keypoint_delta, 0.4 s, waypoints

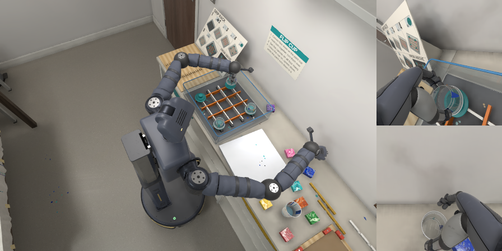R 710 1208 518, 1 96 27, 100 0 -3, 82, tips 15 -2 124, 24 95 126, 6 95 125, -10 40 66, -22 39 59. L 293 1165 1047, -1 100 0, -13 0 -99, 49, tips 15 -9 125, 24 -73 125, 7 -72 125, -10 -42 58, -22 -41 52. Base. Camera 1274, 0 87 50, 100 0 0

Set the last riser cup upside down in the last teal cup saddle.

R501522498506500499496500498t500504500i500497500m500496500r500501499l500500500 L504523504493499509489502480t500492500i500504499m500503499r500500500l500500500 B500500500
